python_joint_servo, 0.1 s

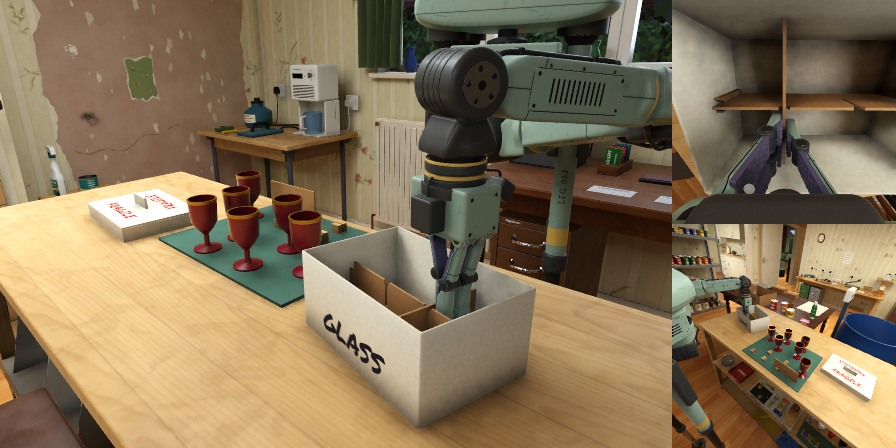R joints -51 104 83 93 -104 -97 -10, 755 32 928, 0 0 -100, -55 -83 0, 2. Torso joints 618. Base. Camera 1253 134 1208, -85 -41 -34, -43 90 -3
arm.servo_j([-0.897, 1.808, 1.442, 1.620, -1.815, -1.686, -0.168])
arm.gripper.move(0.002)
torso.move(0.618)
base.move(0.000, 0.000, 0.000)

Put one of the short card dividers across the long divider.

arm.servo_j([-0.899, 1.810, 1.448, 1.624, -1.816, -1.678, -0.167])
arm.gripper.move(0.000)
